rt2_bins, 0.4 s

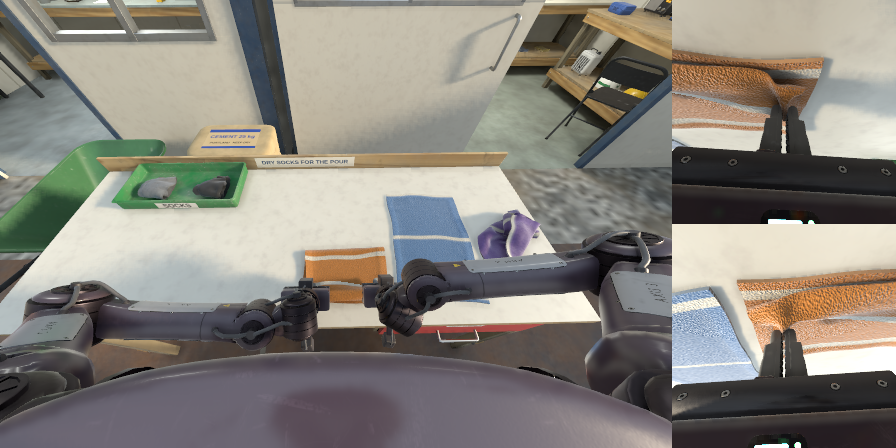R 357 -119 869, 57 2 -82, -2 100 1, 3. L 348 72 868, 56 1 -83, -2 100 0, 4. Base. Head 0 54. Camera 127 0 1486, 58 0 -81, 0 -100 0

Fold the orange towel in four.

0 129 128 128 128 128 128 254 128 128 128 128 128 128 245 128 128 128 128 128
